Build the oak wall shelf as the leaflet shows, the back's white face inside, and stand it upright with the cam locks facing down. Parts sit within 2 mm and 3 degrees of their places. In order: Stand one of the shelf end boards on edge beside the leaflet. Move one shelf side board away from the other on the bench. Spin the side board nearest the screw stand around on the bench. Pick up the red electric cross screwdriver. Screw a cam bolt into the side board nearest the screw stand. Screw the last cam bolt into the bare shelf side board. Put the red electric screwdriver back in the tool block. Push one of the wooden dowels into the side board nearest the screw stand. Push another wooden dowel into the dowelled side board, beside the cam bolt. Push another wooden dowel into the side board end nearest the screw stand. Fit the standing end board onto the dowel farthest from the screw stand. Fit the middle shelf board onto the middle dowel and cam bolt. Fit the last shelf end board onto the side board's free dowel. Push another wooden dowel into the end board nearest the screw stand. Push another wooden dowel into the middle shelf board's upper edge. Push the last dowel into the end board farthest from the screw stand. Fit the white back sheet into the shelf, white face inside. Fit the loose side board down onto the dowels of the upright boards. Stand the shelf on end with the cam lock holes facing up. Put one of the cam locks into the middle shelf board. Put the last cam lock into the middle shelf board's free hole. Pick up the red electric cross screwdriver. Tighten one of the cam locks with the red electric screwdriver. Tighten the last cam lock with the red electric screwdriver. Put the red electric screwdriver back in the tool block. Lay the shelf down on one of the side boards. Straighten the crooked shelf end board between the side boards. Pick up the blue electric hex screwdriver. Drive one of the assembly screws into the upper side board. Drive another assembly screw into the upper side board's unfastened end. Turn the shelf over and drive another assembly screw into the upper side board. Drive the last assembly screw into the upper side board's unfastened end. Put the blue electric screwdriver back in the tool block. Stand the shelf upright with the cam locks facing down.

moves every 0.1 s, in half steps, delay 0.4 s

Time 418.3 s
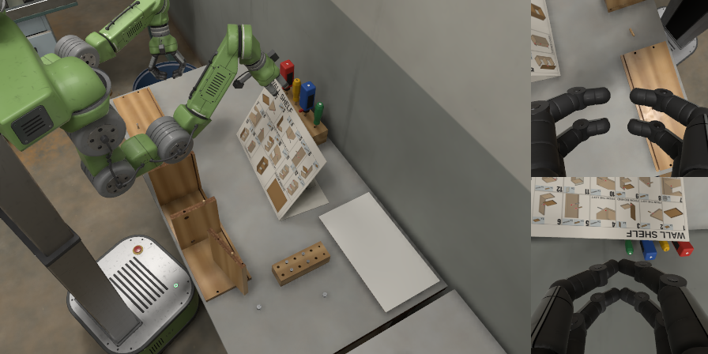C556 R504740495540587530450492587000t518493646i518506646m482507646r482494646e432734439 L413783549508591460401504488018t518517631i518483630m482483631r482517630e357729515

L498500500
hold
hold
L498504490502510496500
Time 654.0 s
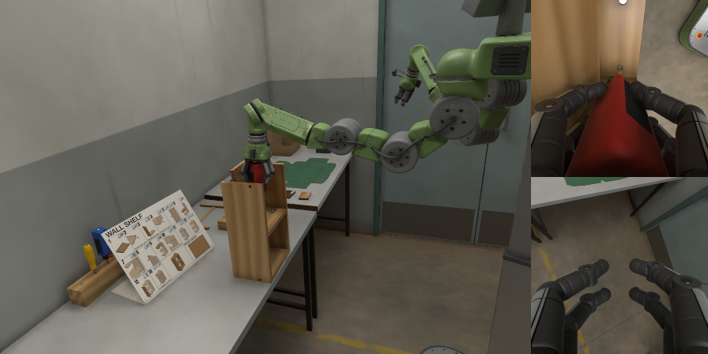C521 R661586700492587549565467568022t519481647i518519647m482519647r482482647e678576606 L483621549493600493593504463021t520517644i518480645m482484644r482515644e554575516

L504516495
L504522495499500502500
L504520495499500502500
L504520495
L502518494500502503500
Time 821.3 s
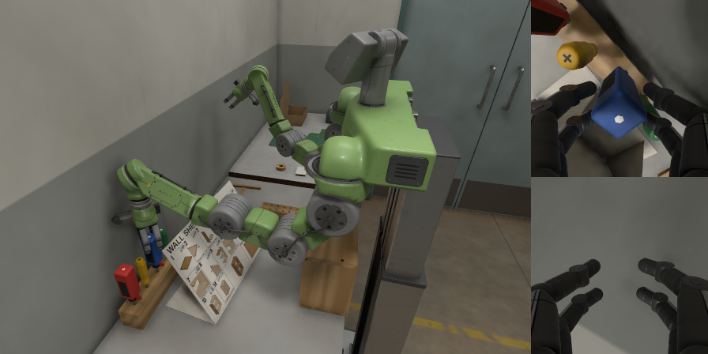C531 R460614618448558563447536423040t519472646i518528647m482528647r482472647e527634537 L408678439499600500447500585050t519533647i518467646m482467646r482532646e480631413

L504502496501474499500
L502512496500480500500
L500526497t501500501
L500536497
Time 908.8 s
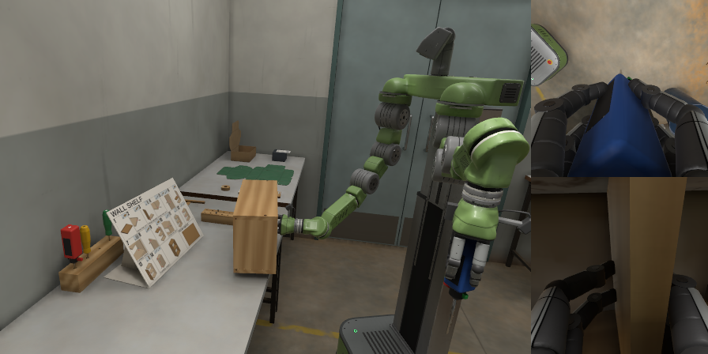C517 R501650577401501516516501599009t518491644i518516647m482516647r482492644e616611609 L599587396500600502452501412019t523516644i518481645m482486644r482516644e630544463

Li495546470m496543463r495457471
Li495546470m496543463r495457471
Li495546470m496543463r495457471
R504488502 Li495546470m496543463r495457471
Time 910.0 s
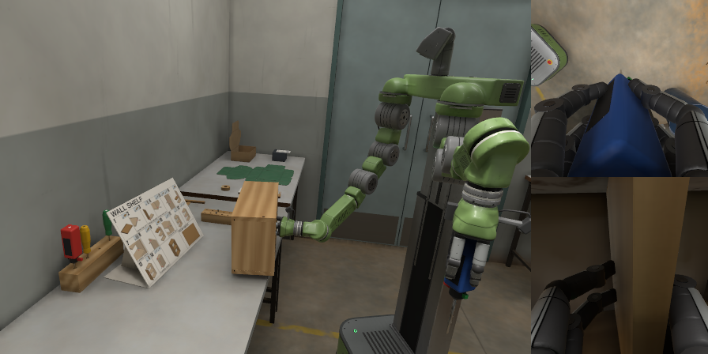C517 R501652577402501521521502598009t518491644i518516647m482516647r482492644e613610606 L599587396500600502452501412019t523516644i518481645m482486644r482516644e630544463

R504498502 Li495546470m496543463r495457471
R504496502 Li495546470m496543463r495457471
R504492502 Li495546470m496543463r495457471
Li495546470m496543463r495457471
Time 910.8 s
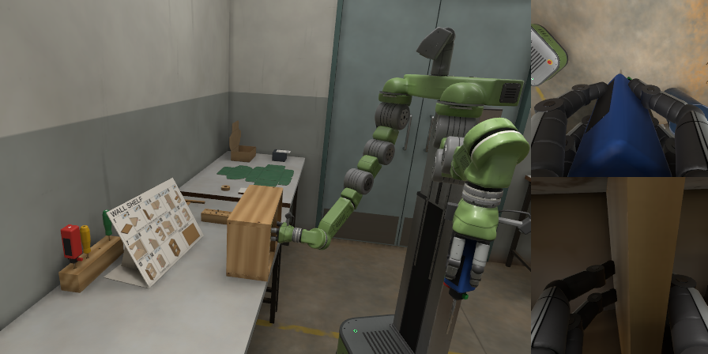C517 R501656576404499528528503596009t518491644i518516647m482516647r482492644e606607598 L599587395500600502452501412019t523516644i518481645m482486644r482516644e630544464

R506498511t500499500i500501500m500500501r500500501 Li495546470m496543463r495457471
Rt500499500m500501500r500499500 Li495546470m496543463r495457471
Rt500499499i500502499m500501499 Li495546470m496543463r495457471
Rt500499499i500502499m500501499r500499499 Li495546470m496543463r495457471
Rt500493500i500506500m500506499r500492500 Li495546470m496543463r495457471
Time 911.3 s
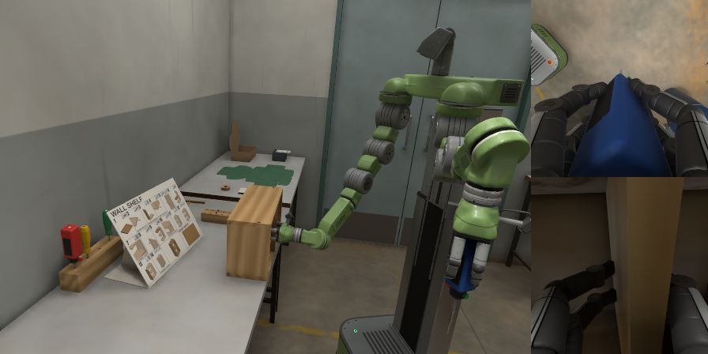C517 R501657576404498528528503596009t518491645i518516647m482516647r482491644e605607598 L599587396500600502452501412019t524516644i518481645m482486644r482516644e630544464

Rt501488501i500508500m500508500r500486500 Li495546470m496543463r495457471
Rt501488502i500506500m500505500r500487501 Li495546470m496543463r495457471
Rt501494501r500493501 Li495546470m496543463r495457471
Ri500501500 Li495546470m496543463r495457471
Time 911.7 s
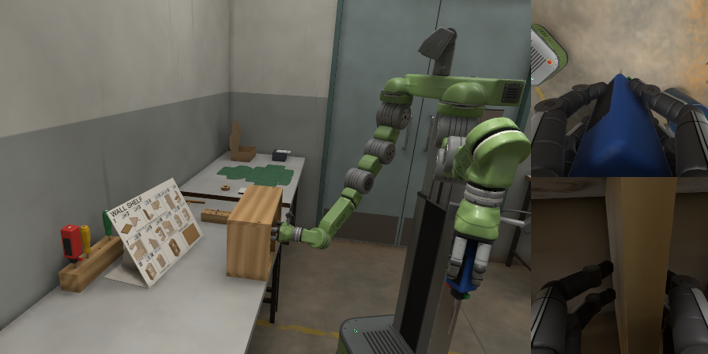C517 R501656577404498528528503596016t518487645i518518647m482519647r482488645e605607598 L600587396499600502452501412019t524516644i518481645m482486644r482516644e630545463

R526498497 Li495546470m496543463r495457471
R558498486 Li495546470m496543463r495457471
R588500478 Li495546470m496543463r495457471
R599496473500502500500 Li495546470m496543463r495457471
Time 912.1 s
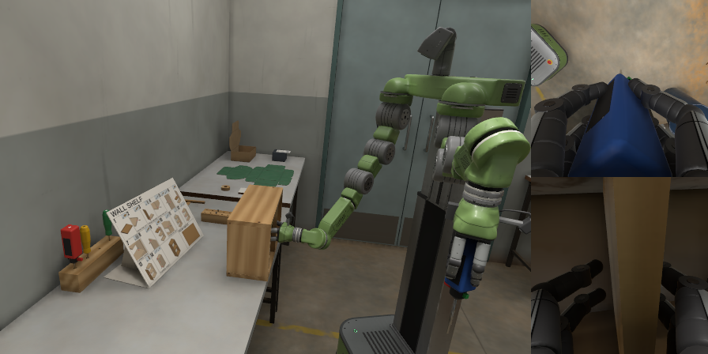C517 R501657577404498528528503596035t519474647i518525647m482525647r482475646e606607598 L599587396500600502452501412019t524516644i518481645m482486644r482516644e630545463

R587486473 Li495546470m496543463r495457471
R561472474501502502500 Li495546470m496543463r495457471
R536446468501504504500 Li495546470m496543463r495457471
R521420462502508509500 Li495546470m496543462r495457471
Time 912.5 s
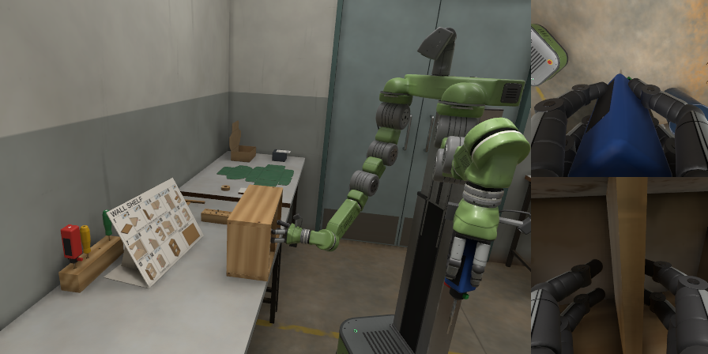C517 R511657574404499528528503596035t519475646i518525647m482525647r482475646e614611601 L599587396500600502452501412019t524516644i518481645m482486644r482516644e630544463

R513402459500508510500 Li495546470m496543462r495457471
R512396457500508510500 Li495546470m496543462r495457471
R510394458502508509500 Li495546470m496543463r495457471
R508392460502508509500 Li495546470m496543463r495457471
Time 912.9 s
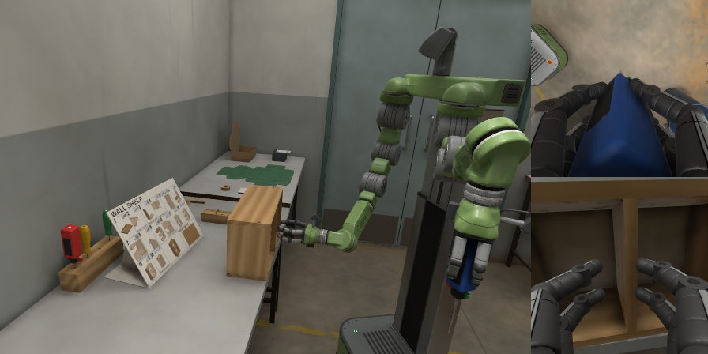C517 R526651568405498530530503595035t519475646i518526647m482525647r482475646e623612603 L600587396500600502452501412019t524516644i518481645m482486644r482516644e630544463

R505394462500510510500 Li495546470m496543462r495457471
R504394463499510511500 Li495546470m496543462r495457471
R499398467496510511500 Li495546470m496543462r495457471
R499404473493510511500 Li495546470m496543462r495457471
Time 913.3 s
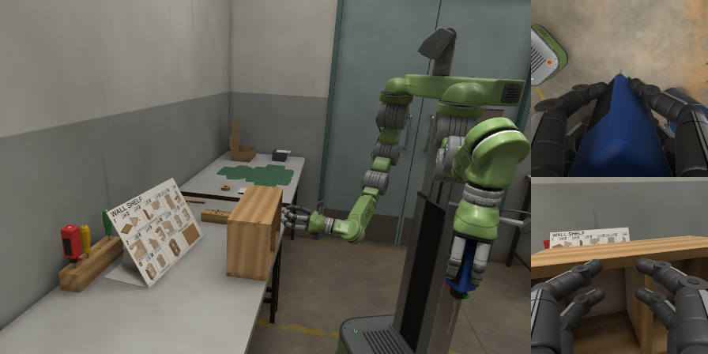C517 R528629558407491535535504594035t519475646i518526647m482525647r482475646e624608598 L599587396500600502452501412019t524516644i518481645m482486644r482516644e630544463

R499422480495508509500 Li495546470m496543462r495457471
R500440487498504507500 Li495546470m496543462r495457471
R498434488499504506500 Li495546470m496543462r495457471
R494414487501506507500 Li495546470m496543462r495457471
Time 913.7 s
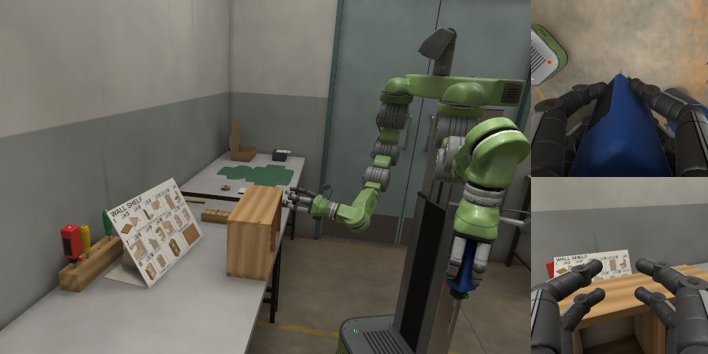C517 R528607550410485542541508591035t519475646i518526647m482525647r482475646e621601591 L600587396500600502452501412019t524516644i518481645m482486644r482516644e630544463

R490404488498510510500 Li495546470m496543462r495457471
R485406491492510512500 Li495546470m496543462r495457471
R485420497489508512500 Li495546470m496543462r495457471
R485442504491506508500 Li495546470m496543462r495457471
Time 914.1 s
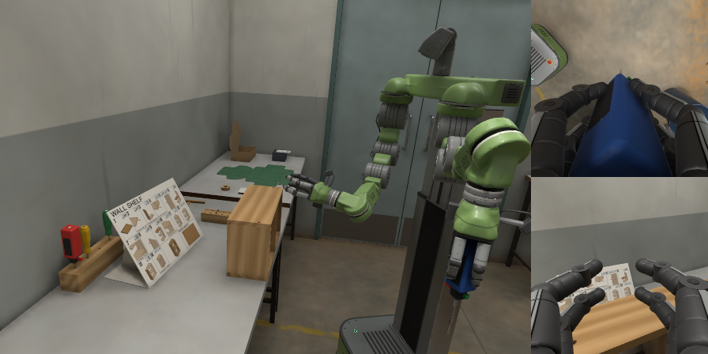C517 R528592546413482546545512589035t519475646i518526647m482525647r482475646e619596585 L600587396500600502452501412019t524516644i518481645m482486644r482516644e630544464

R483444514489506509500 Li495546470m496543462r495457471
R476434525488508510500 Li495546470m496543462r495457471
R476440527488506510500 Li495546470m496543462r495457471
R479456528489504509500 Li495546470m496543462r495457471
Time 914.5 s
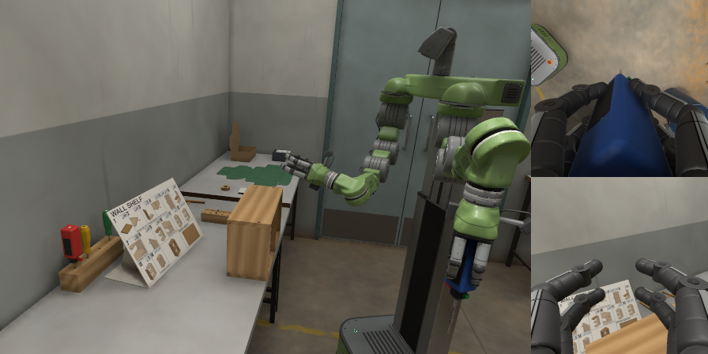C517 R525573543418478553550520585035t519475646i518526647m482525647r482475646e614587578 L599587395500600502452501412019t524516644i518481645m482486644r482516644e630544464

R477462535485506510500 Li495546470m496543462r495457471
R470460545477508513500 Li495546470m496543462r495457471
R465460559471508516500 Li495546470m496543462r495457471
R463464569468508518500 Li495546470m496543462r495457471
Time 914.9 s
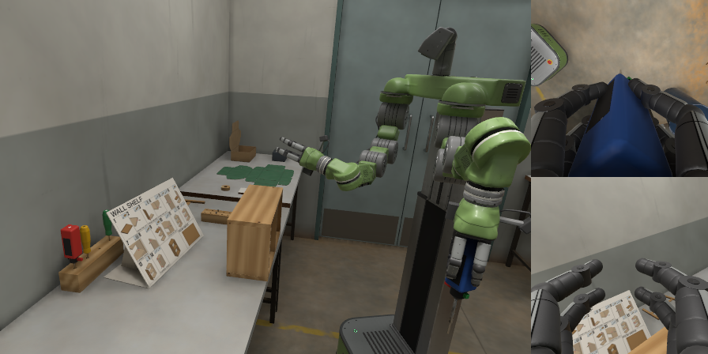C517 R520560546423477559552530580035t519475646i518526647m482525647r482475646e609581576 L600587396500600502452501412019t524516644i518481645m482486644r482516644e630544464

R468470565474508516500 Li495546470m496543462r495457471
R479478553480506511500 Li495546470m496543462r495457471
R484484549482504510500 Li495546470m496543462r495457471
R483484552480506514500 Li495546470m496543462r495457471
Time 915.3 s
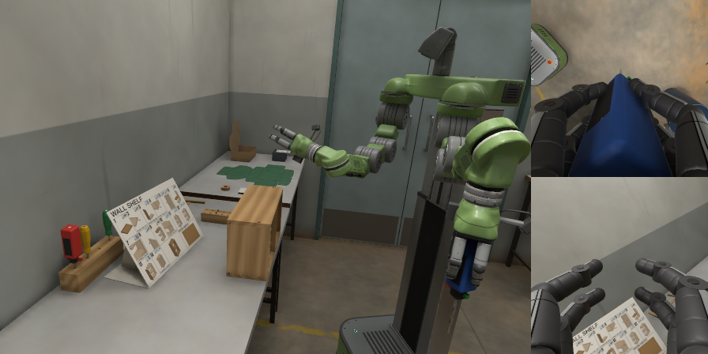C517 R513553555428480566553546571035t519475646i518526647m482525647r482475646e603577576 L600587395500600502452501412019t524516644i518481645m482486644r482516644e630544464

R482484554475508517500 Li495546470m496543462r495457471
R482484554471508518500 Li495546470m496543462r495457471
R485488548474506516500 Li495546470m496543462r495457471
R488488543480506514500 Li495546470m496543462r495457471
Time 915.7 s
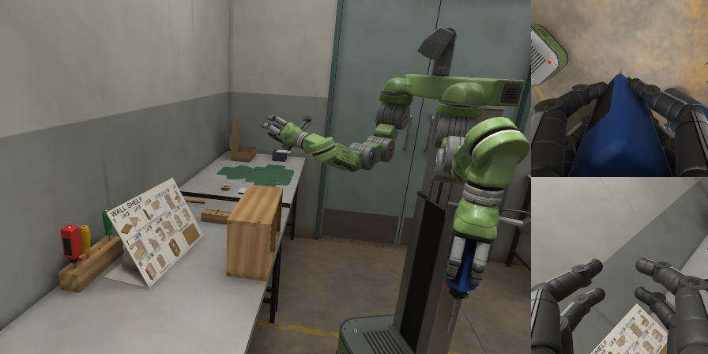C517 R507548567433485573551562559035t519475646i518526647m482525647r482475646e599575579 L599587396500600502452501412019t524516644i518481645m482486644r482516644e630544464

R493488542483506514500 Li495546470m496543462r495457471
R491486546480506516500 Li495546470m496543462r495457471
R489484556474508519500 Li495546470m496543462r495457471
R488480564471510521500 Li495546470m496543462r495457471
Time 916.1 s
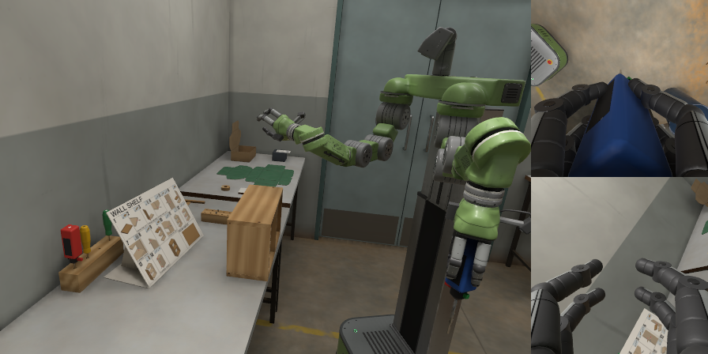C517 R503545578438492578545578543035t519475646i518526647m482525647r482475646e594573582 L599587396500600502452501412019t524516644i518481645m482486644r482516644e630544464

R488482561472510523500 Li495546470m496543462r495457471
R490482557472510523500 Li495546470m496543462r495457471
R493480555472510526500 Li495546470m496543462r495457471
R496480552473512524500 Li495546470m496543462r495457471
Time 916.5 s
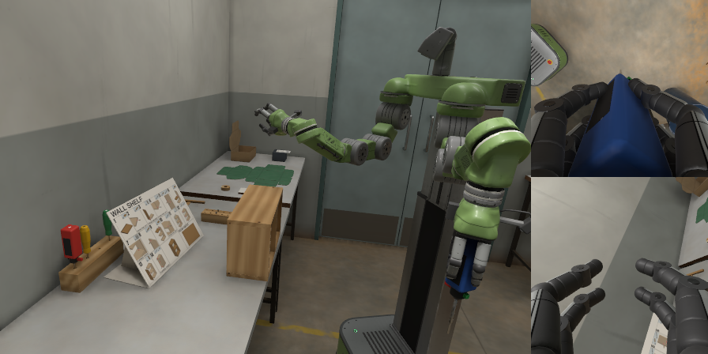C517 R500543587443497582536589528035t519475646i518526647m482525647r482475646e590572584 L600587396500600502452501412019t524516644i518481645m482486644r482516644e630544464

R498482548478510520500 Li495546470m496543462r495457471
R498484542483506517500 Li495546470m496543462r495457471
R498486542484508515500 Li495546470m496543462r495457471
R500484544481508518500 Li495546470m496543462r495457471
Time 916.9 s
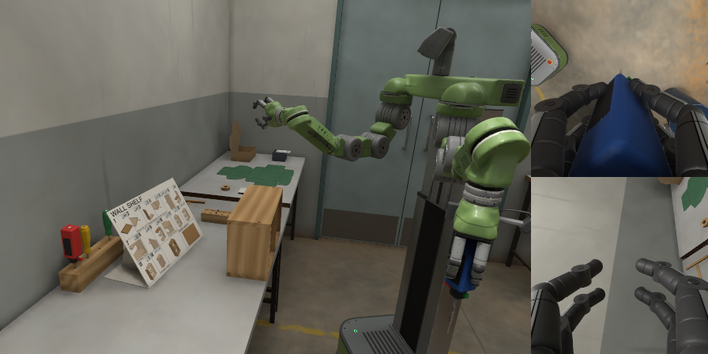C517 R497540599449506586521598506035t519475646i518526647m482525647r482475646e585569588 L599587396500600502452501412019t524516644i518481645m482486644r482516644e630544464

R499480547479510522500 Li495546470m496543462r495457471
R499480550476512525500 Li495546470m496543462r495457471
R499480547475512526500 Li495546470m496543462r495457471
R502482540476512525500 Li495546470m496543462r495457471
